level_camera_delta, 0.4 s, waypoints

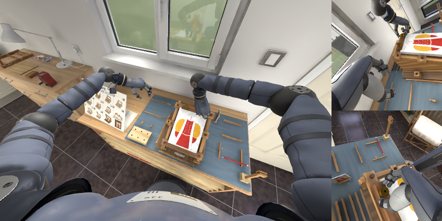R 226 533 413, 15 91 39, 29 34 -90, 36, tips 15 21 124, 24 73 125, 7 73 126, -10 40 66, -21 39 59. L -128 471 480, 26 96 7, -94 26 -22, 40, tips 15 -19 125, 24 -74 126, 6 -75 125, -10 -40 66, -21 -39 59. Base. Head 6 52. Camera 1557, 0 79 61, 100 0 0

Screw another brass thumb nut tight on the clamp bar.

R500499500488433470499t500499500i500500500m500500500r500500500l500500500 L500500500500500500499t501500500i500500500r500500499l500500499 B500500500
